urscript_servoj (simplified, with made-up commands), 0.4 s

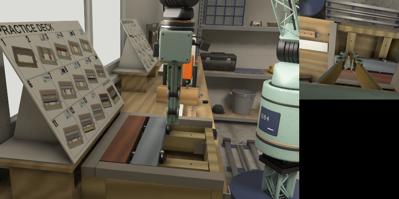R joints -22 41 90 0 49 51, 810 313 116, 0 0 -100, 49 87 0, 8. Torso joints 17. Base. Camera 1155 1000 388, -35 -89 -28, -93 36 3
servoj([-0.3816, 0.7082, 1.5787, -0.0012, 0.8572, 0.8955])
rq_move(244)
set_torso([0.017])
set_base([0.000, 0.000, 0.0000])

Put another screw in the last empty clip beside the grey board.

servoj([-0.3816, 0.7146, 1.5834, -0.0012, 0.8459, 0.8955])
rq_move(255)
set_base([0.000, 0.000, -0.0002])
